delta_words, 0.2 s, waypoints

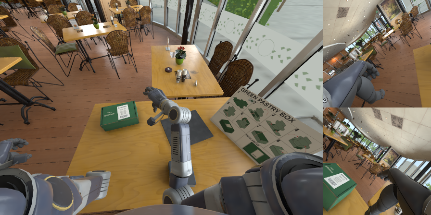R -63 448 397, -32 83 46, -46 -56 69, 96, tips 15 -12 123, 21 104 125, 4 107 125, -12 106 122, -28 104 103. L -578 473 142, -23 93 30, 56 38 -74, 41, tips 15 -19 124, 21 -75 125, 4 -75 125, -13 -76 122, -28 -77 109. Base. Head -3 52. Camera 696, 0 78 62, 100 0 0

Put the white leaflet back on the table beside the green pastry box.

R right 12 down 17 near 7 tipnear 3 cw 1t500500501i500502500m500500500r500500500l500501499 L right 0t500500500i500500500m500500500r500500500l500500500 B500500500 E500500
